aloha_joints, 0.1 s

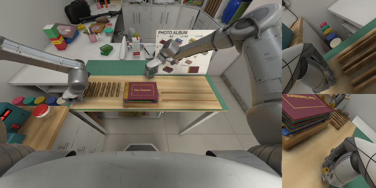R joints 94 41 -126 75 -7 43 76, 644 -75 26, 0 0 -100, -20 98 0, 9, tips 16 37 134, 26 63 136, 7 61 135, -11 44 67. L joints 97 71 -123 122 -108 84 -18, 431 385 24, 0 0 -100, 0 -100 0, 0, tips 17 -41 133, 18 -62 134, 7 -47 79, -11 -44 69. Torso joints 617. Base. Head 0 55. Camera 127 0 537, 57 0 -82, 0 -100 0
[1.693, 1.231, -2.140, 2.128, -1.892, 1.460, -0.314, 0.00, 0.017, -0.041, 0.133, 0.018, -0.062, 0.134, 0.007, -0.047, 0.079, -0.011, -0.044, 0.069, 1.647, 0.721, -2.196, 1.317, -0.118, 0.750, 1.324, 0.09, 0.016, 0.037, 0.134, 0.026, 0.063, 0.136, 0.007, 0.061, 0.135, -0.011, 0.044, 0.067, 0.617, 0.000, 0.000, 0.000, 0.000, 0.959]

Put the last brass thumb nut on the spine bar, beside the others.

[1.682, 1.224, -2.142, 2.121, -1.895, 1.452, -0.313, 0.03, 0.017, -0.037, 0.134, 0.017, -0.066, 0.135, 0.007, -0.047, 0.079, -0.011, -0.044, 0.069, 1.647, 0.720, -2.196, 1.315, -0.117, 0.751, 1.324, 0.00, 0.017, 0.044, 0.132, 0.025, 0.057, 0.134, 0.007, 0.059, 0.134, -0.010, 0.044, 0.064, 0.617, 0.000, 0.000, 0.000, -0.001, 0.958]
